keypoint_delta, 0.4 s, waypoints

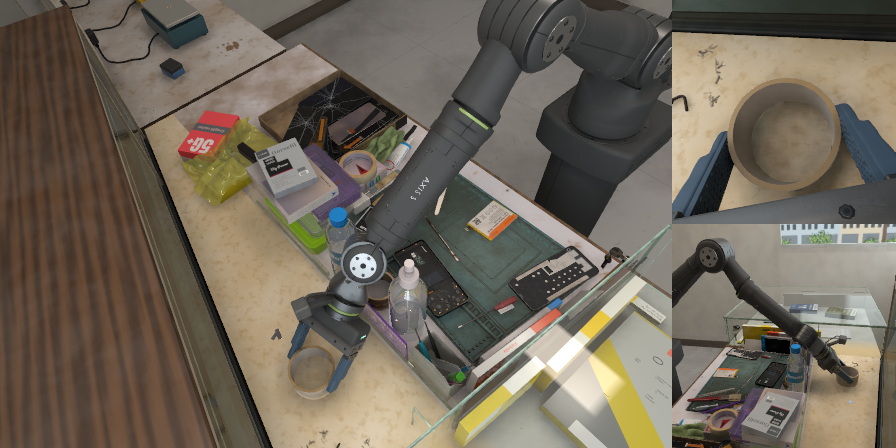R -127 802 282, -46 71 -54, -76 0 65, 82. Camera 1603, -9 80 59, 99 11 0

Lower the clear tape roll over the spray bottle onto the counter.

R508424512507501502507501487
